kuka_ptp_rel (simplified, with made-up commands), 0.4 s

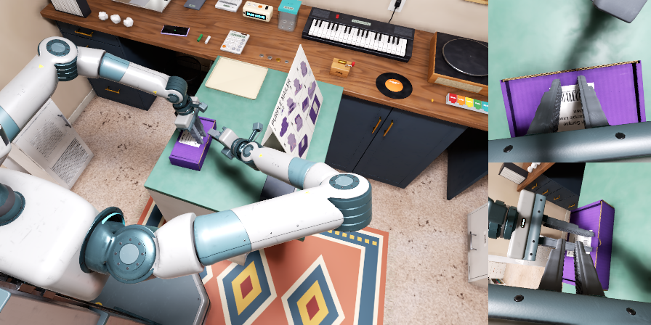R joints 107 61 -138 124 -39 -4 8, 571 -182 180, 45 73 -51, 4 -58 -81, 14. L joints 91 6 -113 84 -84 54 -10, 608 -107 73, 2 -24 -97, -100 -7 0, 26. Torso joints 722. Base. Camera -16 -484 1101, 48 15 -86, 32 -95 1

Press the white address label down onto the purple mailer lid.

R: PTP_REL {A1 -0.13, A2 0.23, A3 0.20, A4 -0.06, A5 -0.07, A6 0.23, A7 -0.03}
R: GRIP(54.3)
L: PTP_REL {A1 1.52, A2 0.46, A3 0.80, A4 1.04, A5 0.98, A6 1.12, A7 0.22}
L: GRIP(25.8)
